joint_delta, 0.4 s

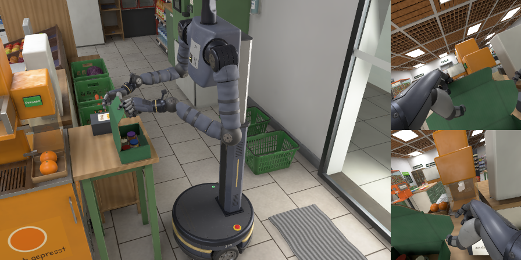R joints -5 30 -11 108 50 -25 36, 524 -175 160, 35 76 -55, 94 -28 21, 31, tips 15 15 124, 15 79 125, 7 43 74, -10 40 66, -21 40 59. L joints -3 21 -42 125 -49 -40 71, 471 32 235, 72 -32 -62, -66 -2 -75, 35, tips 15 -15 124, 15 -84 125, 6 -45 75, -10 -40 66, -21 -39 60. Torso joints 870. Base. Camera 620 1450 1017, -28 -80 -54, -94 33 -1

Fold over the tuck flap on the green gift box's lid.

R501499500500499498501499t500500500i500500500m500500499r500500500l500500500 L453474522371120608828493t500500500i500512500m501502498r500499500l500500500 B500500500
